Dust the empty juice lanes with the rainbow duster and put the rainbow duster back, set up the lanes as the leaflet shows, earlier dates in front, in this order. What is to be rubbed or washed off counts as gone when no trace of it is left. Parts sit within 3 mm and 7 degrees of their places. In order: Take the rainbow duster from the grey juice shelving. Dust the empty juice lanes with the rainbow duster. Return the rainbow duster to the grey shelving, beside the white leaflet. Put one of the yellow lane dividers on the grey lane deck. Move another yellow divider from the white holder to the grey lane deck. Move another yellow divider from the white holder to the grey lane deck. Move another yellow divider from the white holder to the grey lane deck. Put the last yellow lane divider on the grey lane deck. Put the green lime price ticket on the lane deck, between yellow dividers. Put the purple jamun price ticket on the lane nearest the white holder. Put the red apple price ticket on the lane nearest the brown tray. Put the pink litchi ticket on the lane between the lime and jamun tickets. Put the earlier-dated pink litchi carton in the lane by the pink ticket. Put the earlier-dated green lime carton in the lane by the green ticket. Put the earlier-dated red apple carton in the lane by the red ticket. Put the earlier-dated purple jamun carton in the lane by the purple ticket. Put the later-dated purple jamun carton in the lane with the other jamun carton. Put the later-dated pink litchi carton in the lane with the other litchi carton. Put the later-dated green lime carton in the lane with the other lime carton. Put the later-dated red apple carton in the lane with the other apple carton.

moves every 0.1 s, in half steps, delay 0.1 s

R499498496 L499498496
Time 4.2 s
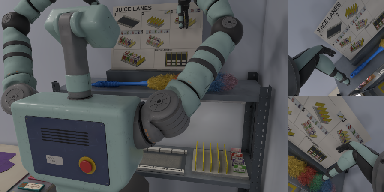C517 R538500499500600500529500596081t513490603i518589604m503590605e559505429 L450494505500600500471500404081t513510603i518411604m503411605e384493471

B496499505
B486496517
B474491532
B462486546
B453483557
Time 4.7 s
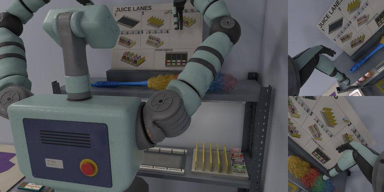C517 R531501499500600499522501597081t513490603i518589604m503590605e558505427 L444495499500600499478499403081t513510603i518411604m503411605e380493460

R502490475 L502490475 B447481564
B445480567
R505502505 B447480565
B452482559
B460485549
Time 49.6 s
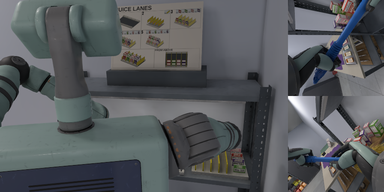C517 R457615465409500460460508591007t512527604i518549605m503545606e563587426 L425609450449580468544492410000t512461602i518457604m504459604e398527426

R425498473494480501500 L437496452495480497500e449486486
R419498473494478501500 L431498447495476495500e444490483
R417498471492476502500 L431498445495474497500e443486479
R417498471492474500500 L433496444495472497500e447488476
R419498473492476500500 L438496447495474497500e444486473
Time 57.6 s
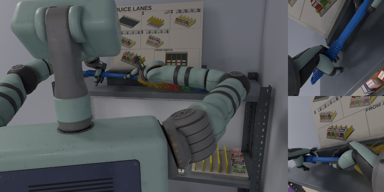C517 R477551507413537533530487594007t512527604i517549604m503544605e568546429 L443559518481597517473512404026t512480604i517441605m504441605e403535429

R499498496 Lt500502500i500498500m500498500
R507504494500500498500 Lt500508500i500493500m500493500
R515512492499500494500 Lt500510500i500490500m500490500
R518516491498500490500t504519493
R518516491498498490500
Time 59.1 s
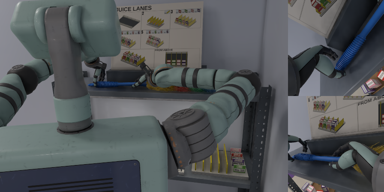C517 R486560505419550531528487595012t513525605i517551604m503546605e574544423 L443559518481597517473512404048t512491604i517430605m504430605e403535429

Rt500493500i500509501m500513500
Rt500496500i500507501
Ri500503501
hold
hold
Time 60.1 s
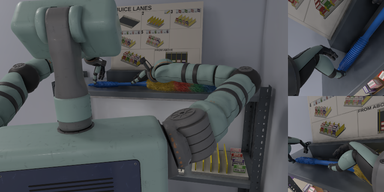C517 R486554505419550531528487595028t512519605i517559606m503559605e573542423 L443555518482597517473512404048t512491604i517430605m504430605e404534429

R497470497 L497484495
L497494497
hold
R498496499
hold
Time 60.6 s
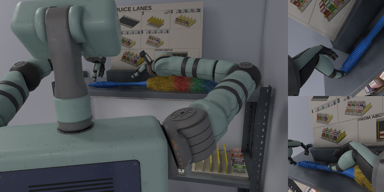C517 R486549505419550531528487595028t512519605i517559606m503560605e573539423 L443553518481597517473512404048t512491604i517430605m504430605e405532428

R497496495
hold
L496496493
L494494493
L495496495
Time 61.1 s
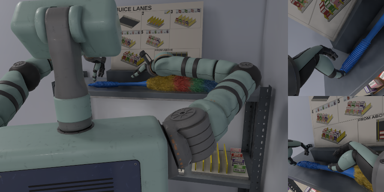C517 R486549505419550531528487595028t512519605i517559606m503560605e573538423 L443553517481597517473512404048t512491604i517430605m504430605e405532428

hold
hold
hold
R489488488504496491500e494486501 L481488480500498498500
R478482479506490482500e492476500 L460478464497496495500
R471482472507488478500e488478503 L445476454494494493500
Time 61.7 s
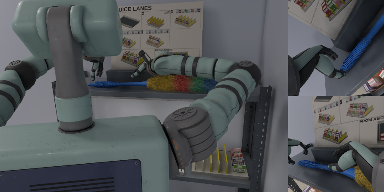C517 R485548504421553530525484595028t512519605i517559606m503560605e572537423 L441551515482597517474512404048t512491604i517430605m504430605e402531428

R470488468508486475500e488480503 L440480449494492491500
R469492466509484471500 L436482442494492491500
R471498468509482469500 L435486436491490490500
R473504467507482469500 L433490430489490490500
R476506469505482470500 L430492427489490490500e420486452
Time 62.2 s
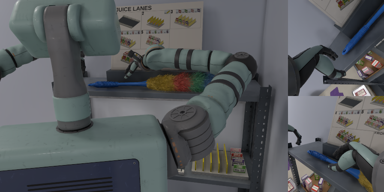C517 R478547496433570524505472596028t512519605i517559606m503560605e569531423 L424547500489599510483508402048t512491604i517430605m504430605e379528421

R476508469505482470500 L431494422491488490500
R474510469507482469500 L433494422492488492500
R474512471507482469500 L433496420490490492500
R477514473507482469500 L438498423490490492500
R479514474505482470500 L451498436492490494500
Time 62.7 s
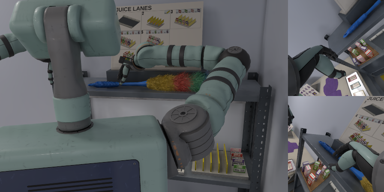C517 R472552488453586519480468593028t512519605i517559606m503560605e565527425 L406547479497600503493503400048t512491604i517430605m504430605e357525406

R481514474505482470500 L465498451495492495500
R482516476505482470500 L481498474
R482516476505482470500 L496496491
R484516475505482470500
R484514475505482470500e471482507
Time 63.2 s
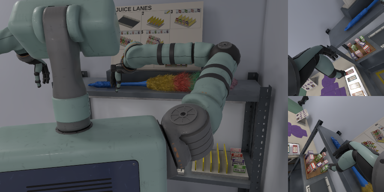C517 R467557481476596518455473585028t512519605i517559606m503560605e558524427 L400547471500600501498501400048t512491604i517430605m504430605e349525396

R484514475505480470500e471482507
R483514473505480472500
R486510477504486476500
R490508484504490483500
R496504491502494491500
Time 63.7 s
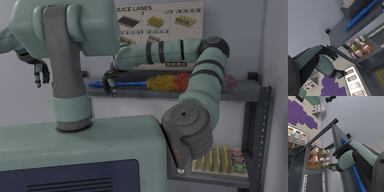C517 R463562476499598520436483575028t512519605i517559606m503560605e551519429 L400547471500600500498500400048t512491604i517430605m504430605e349525396

hold
hold
R502496500500500500500
R501496498
hold
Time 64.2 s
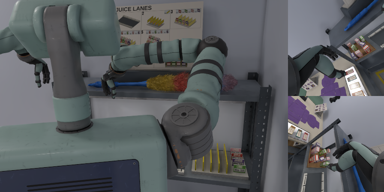C517 R463562475501598521435485574028t512519605i517559606m503560605e550519430 L400547471500600500498500400048t512491604i517430605m504430605e349525396

hold
R501496498 L501498498
L504498499
hold
hold
hold
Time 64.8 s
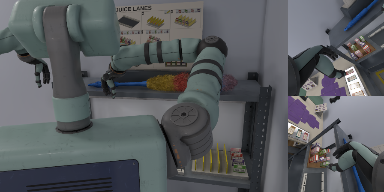C517 R463562475501598521435485574028t512519605i517559606m503560605e550519430 L400547471500600500498500400048t512491604i517430605m504430605e350525396

R501496496 L501496498 B501502495
B503509481
B505517464
B508523451
B509526446
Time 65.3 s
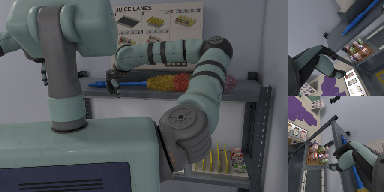C517 R468562476502598521441484579028t512519605i517559606m503560605e550519425 L406546477500600500490500401048t512491604i517430605m504430605e348525404

B508525449
B507520459
B504511476
hold
hold
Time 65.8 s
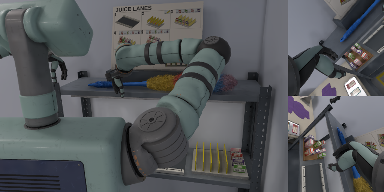C517 R472562478506598520453485587028t512519605i517559606m503560605e549519413 L411547488501600500476500403048t512491604i517430605m504430605e347525425

hold
hold
hold
hold
hold
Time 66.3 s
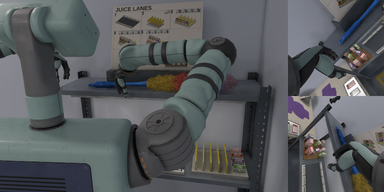C517 R474562477505598520453485587028t512519605i517559606m503560605e549519413 L413547487500600500476500403048t512491604i517430605m504430605e347525425

hold
hold
hold
R503500495 L503498495
R500506498e501516506 L500506498e501512504
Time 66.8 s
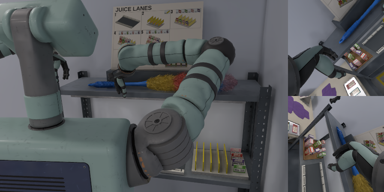C517 R474562477505598520453485587028t512519605i517559606m503560605e549519413 L413547487500600500476500403048t512491604i517430605m504430605e347525425

R498516500e502528508 L498518500e501522506
R498526500e502538508 L498526500e501532506
R500532500e502546508 L500532500e501538506
R501538498e504552509 L501538498e502546508
R503546497e505554511 L503544497e500548508
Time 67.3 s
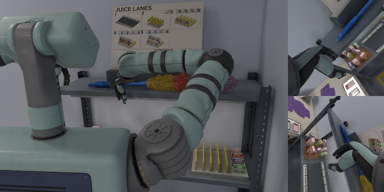C517 R474570477505598520453485587028t512519605i517559606m503560605e550527415 L412555488500600500476500403048t512491604i517430605m504430605e346531426

R503548497500500500500e505554511 L501548498e498548509
R501542498e503550512 L501542498e500546508
R500540498e503548512 L501540498498500500500e500544508
R500536498e502544510 L500536498e500542508
R501536498e502546510 L500534498e498544509
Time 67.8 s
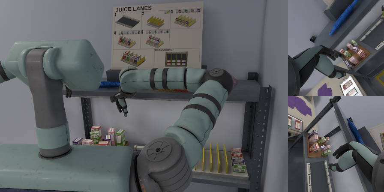C517 R474583478505598520453485587028t512519605i517559606m503560605e551541418 L412568488500600500476499403048t512491604i517430605m504430605e346544428

R501538498e503548512 L501538498e498546509
R500540498498500500500e503548514 L501540498e498546509
R500542498e503548514 L501540498e499546511
R501538498e505546513 L501538498e499544511
R501534498e505544511 L501534498e499540511
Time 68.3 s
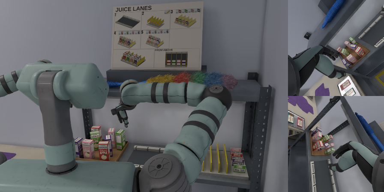C517 R474595478505598519453486587028t512519605i517559606m503560605e552554421 L412580488500600499476499403048t512491604i517430605m504430605e345557430

R501532496e503542512 L501532496e498540509
R501538496e503546514 L501538496e499546511
R500540498e504550516 L501540498e499548513
R500542500e504552517 L500542500e497550513
R500538500e504546516 L500538500e499546513
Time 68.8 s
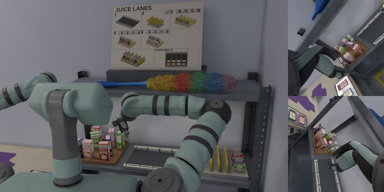C517 R474606478505598519453486587028t512519605i517559606m503560605e553566424 L413591488500600500476500403048t512491604i517430605m504430605e344569432

R501538498e504546516 L501538498e499546513
R501538496e504548516 L501536496e499548515
R501540496e504550517 L501538496e498550515
R499536496e504548517 L501536496e499546513
R500534498e502546516 L501536498e499546513
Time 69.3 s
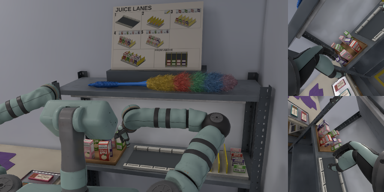C517 R474618478505598519453486587028t512519605i517559606m503560605e555579428 L413603488500600500476500403048t512491604i517430605m504430605e343582435

R501538496e504550517 L499538496e500550516
R501532496e504548517 L499532496e499548515
R501524496502500500500e502544516 L501524496e502544516
R501518494e501536514 L501516494e501538514
Re500520508 L501506494502500500500e502520508
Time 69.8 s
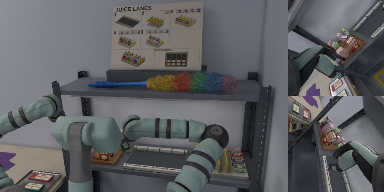C517 R474627477505598520453485587028t512519605i517559606m503560605e556592432 L412612488500600500476500403048t512491604i517430605m504430605e342595439

L501498494e503504503
R499498494 Le503502505
L501500496
R502502500
hold
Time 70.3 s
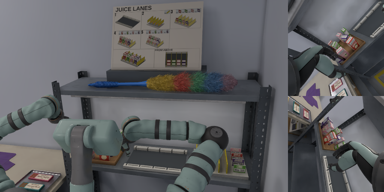C517 R474627477506598520453485587028t512519605i517559606m503560605e556593433 L412612487500600501476501403048t512491604i517430605m504430605e342597439

hold
Re501538522
Re495566540
Re494574541
R500500500e483574541
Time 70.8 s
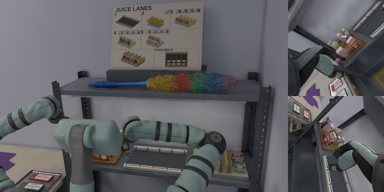C517 R474627477505598520453485587028t512519605i517559606m503560605e556600437 L412612487500600501476501403048t512491604i517430605m504430605e342597439

Re479578540
Re473582540
Re475570531
hold
hold
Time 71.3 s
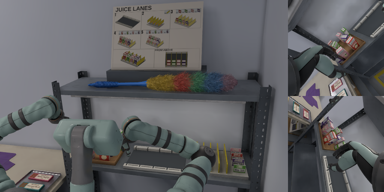C517 R474628477505598520453485587028t512519605i517559606m503560605e550620446 L412613487500600500476500403048t512491604i517430605m504430605e342597439

hold
R525500508500492498500t501505500i501495500m500495500 L502500518
R551502522499484494500t501505499i500496499m500498499 L505500538
R572506534498480492500t501511498i500492498m500496499e536558479 L508502550
R586508541498476492500t500501500i500498500m500499500e537562474 L509502551
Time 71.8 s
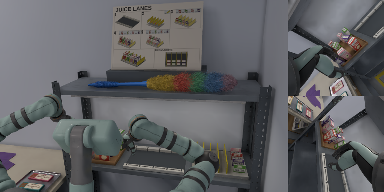C517 R481628481506598520445487583021t513523604i518555605m503557605e554624445 L413613493500600500476500403048t512491604i517430605m504430605e343598441

R592508539498474492500t500506499i500495499m500497500e534556471 L506500550500500500500
R592508537498476490500t500497501i500501501m500499501e526548473 L504500550
R589510536498476490500t500502500i500498500m500499500e519542477 L504500549
R589514536498474492500t500497501i500503501e514538482 L504502549
R591516535501474494500e511532485 L503502547
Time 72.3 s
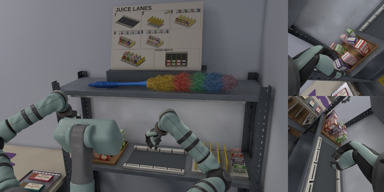C517 R507631492508598519426493567014t513526604i518552605m503555605e563638437 L414614508500600499476499403048t512491604i517430605m504430605e350600449

R593516535501474494500i500502500e506524490 L503500538
R593514533501476494500t500499500e502514493 L501498520
R590516529502476493500e500508498
R589516527502474493500e497504503 L499496496
R591518525502474493500e494496508
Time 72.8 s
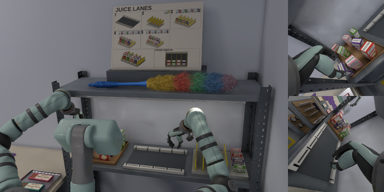C517 R533637502507597522411496546017t513524604i518554605m503555605e565644433 L415614515500600500476500403048t512491604i517430605m504430605e354601452

R590520523502476493500e492490510
R585518520502476493500e489482515
R570516516502480493500
R550510510503486495500
R526502504
